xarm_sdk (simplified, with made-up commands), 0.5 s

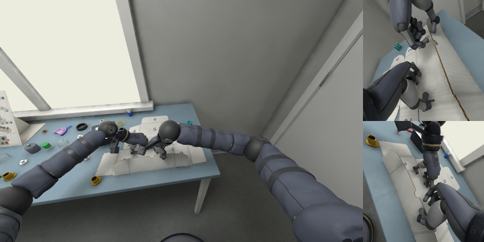R 470 58 58, -11 -8 -99, 79 59 -13, 9, tips 17 29 110, 18 62 108, 6 43 74, -10 40 66, -22 39 60. L 544 157 -1, 2 0 -100, -27 96 0, 30, tips 15 -16 107, 16 -78 107, 6 -44 75, -10 -40 66, -22 -39 60. Base. Camera 129 -10 551, 76 -8 -65, -10 -99 0
right.set_servo_cartesian([470.4, 58.3, 58.1, -172.3, 0.1, 126.7])
right.set_gripper_position(76)
right.move_thumb(17.5, 29.1, 109.7)
right.move_index(18.0, 62.2, 107.6)
right.move_middle(6.2, 43.3, 74.4)
right.move_ring(-9.9, 40.3, 66.2)
right.move_little(-21.6, 39.0, 59.7)
left.set_servo_cartesian([543.6, 157.0, -0.8, 180.0, 0.9, -164.6])
left.set_gripper_position(267)
left.move_thumb(14.8, -15.8, 106.9)
left.move_index(15.9, -78.4, 107.5)
left.move_middle(6.1, -43.7, 74.5)
left.move_ring(-10.0, -40.3, 65.9)
left.move_little(-21.7, -38.9, 59.7)
base.move(0.0, 0.0, 0.0)

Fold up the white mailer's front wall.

right.set_servo_cartesian([451.8, 58.2, 87.5, -172.0, 0.0, 126.8])
right.set_gripper_position(59)
right.move_thumb(17.3, 31.0, 107.1)
right.move_index(17.6, 62.2, 107.4)
right.move_middle(6.1, 43.2, 74.5)
right.move_ring(-9.9, 40.6, 66.4)
right.move_little(-21.3, 39.7, 59.2)
left.set_servo_cartesian([542.7, 160.9, -21.4, 178.4, 0.1, -164.5])
left.set_gripper_position(322)
left.move_thumb(16.8, -13.8, 106.8)
left.move_index(14.0, -87.4, 111.5)
left.move_middle(6.1, -43.7, 74.6)
left.move_ring(-9.3, -39.9, 66.1)
left.move_little(-21.4, -38.9, 59.8)
base.move(-0.1, 0.0, 0.0)
